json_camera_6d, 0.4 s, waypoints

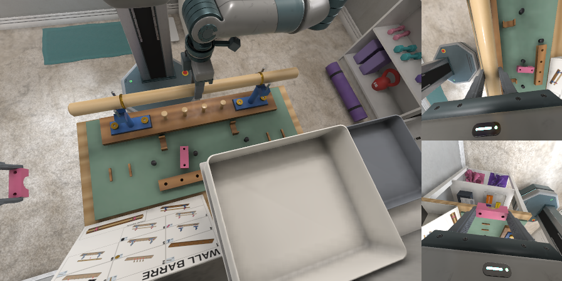R -575 127 566, 29 19 94, -26 -93 26, 86. L -48 -170 637, -12 30 95, 25 93 -27, 39. Base. Camera 772, 11 -30 -95
{"right": {"position": [-0.575, 0.127, 0.566], "rotation": [-0.923, 0.318, 0.217, -0.258, -0.929, 0.265], "gripper": 0.086}, "left": {"position": [-0.048, -0.170, 0.637], "rotation": [0.960, -0.210, 0.186, 0.255, 0.930, -0.265], "gripper": 0.039}, "base": [0.000, 0.000, 0.000]}

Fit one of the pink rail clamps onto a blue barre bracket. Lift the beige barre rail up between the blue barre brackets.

{"right": {"position": [-0.575, 0.127, 0.566], "rotation": [-0.923, 0.319, 0.218, -0.258, -0.929, 0.265], "gripper": 0.076}, "left": {"position": [-0.051, -0.162, 0.663], "rotation": [0.960, -0.209, 0.185, 0.254, 0.930, -0.266], "gripper": 0.029}, "base": [0.000, 0.000, 0.000]}
